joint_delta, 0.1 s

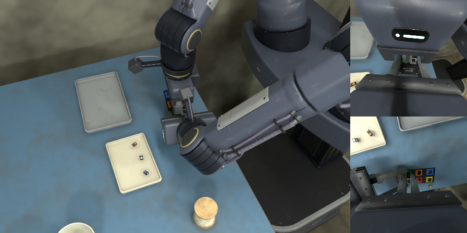R joints -44 48 -27 93 2 51 39, 464 -23 828, 0 0 -100, -28 -96 0, 9. L joints -3 52 0 91 40 59 51, 464 -5 816, -23 -79 -57, -96 28 0, 42. Torso joints 423. Camera 736 463 1511, -30 -53 -79, -88 47 1

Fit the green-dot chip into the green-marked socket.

R501503501501501496500491 L497506495503494488500500 T499
